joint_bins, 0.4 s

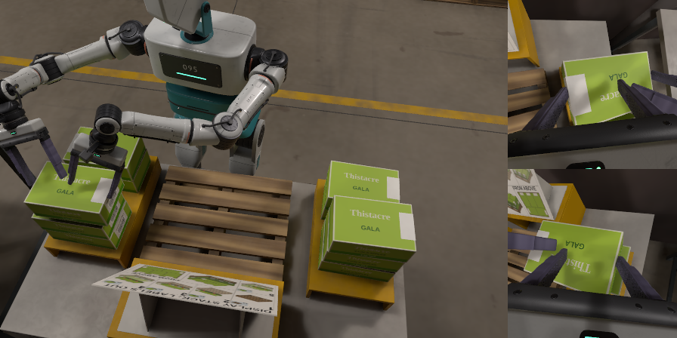R joints 67 56 -39 89 -91 87 15, 576 -295 1097, 40 43 -81, 28 -90 -34, 103. L joints 91 -7 -68 62 -109 85 75, 564 -153 1098, 31 -33 -89, 9 -92 37, 103. Torso joints 391. Base. Camera 1008 459 2068, -54 -16 -82, -29 96 1

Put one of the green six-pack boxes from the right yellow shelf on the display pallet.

140 101 114 156 109 127 179 195 120 183 138 189 140 143 131 196 128 128 128 128
